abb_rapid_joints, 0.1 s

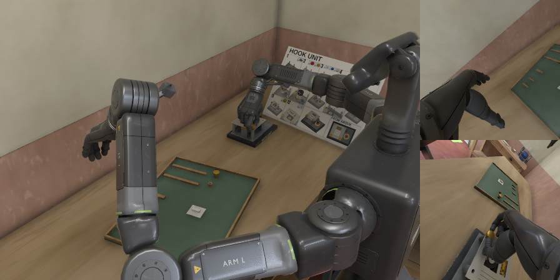R joints 82 42 -75 47 116 -93 -93, 550 -322 65, 0 1 -100, -15 99 1, 8, tips 18 30 106, 18 63 107, 6 44 69, -10 41 62, -21 40 56. L joints 88 57 -41 102 71 -106 33, 481 333 325, 0 0 -100, -100 0 0, 96, tips 15 12 123, 21 -106 124, 4 -106 125, -13 -107 122, -28 -104 102. Torso joints 287. Base. Camera -127 750 845, 53 -64 -55, -78 -63 -1
T_ROB_R: MoveAbsJ [81.9,42.1,-75.1,47.4,116.4,-93.0,-93.4], vmax, fine, tool0;
T_ROB_R: g_MoveTo 8.2;
T_ROB_R: Set_thumb [17.5,30.3,106.4];
T_ROB_R: Set_index [17.8,62.8,107.1];
T_ROB_R: Set_middle [6.4,44.0,69.3];
T_ROB_R: Set_ring [-9.7,40.9,61.8];
T_ROB_R: Set_little [-21.0,40.0,55.8];
T_ROB_L: MoveAbsJ [88.1,56.8,-40.9,101.6,71.0,-105.7,32.6], vmax, fine, tool0;
T_ROB_L: g_MoveTo 96.0;
T_ROB_L: Set_thumb [15.1,12.0,123.1];
T_ROB_L: Set_index [21.1,-105.7,124.2];
T_ROB_L: Set_middle [4.0,-106.2,125.3];
T_ROB_L: Set_ring [-12.5,-106.9,121.5];
T_ROB_L: Set_little [-28.1,-104.4,102.2];
Set_torso [286.9];
Set_base [0.0,0.0,0.0];

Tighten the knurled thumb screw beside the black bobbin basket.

T_ROB_R: MoveAbsJ [80.3,47.3,-74.1,56.5,115.8,-84.4,-80.4], vmax, fine, tool0;
T_ROB_R: g_MoveTo 0.0;
T_ROB_R: Set_thumb [18.6,39.3,102.4];
T_ROB_R: Set_index [18.6,57.6,105.0];
T_ROB_R: Set_middle [6.3,43.9,66.5];
T_ROB_R: Set_ring [-9.7,40.8,59.0];
T_ROB_R: Set_little [-20.4,40.3,54.9];
T_ROB_L: MoveAbsJ [88.1,56.9,-40.9,101.6,71.0,-105.7,32.7], vmax, fine, tool0;
Set_base [-0.1,0.0,0.0];
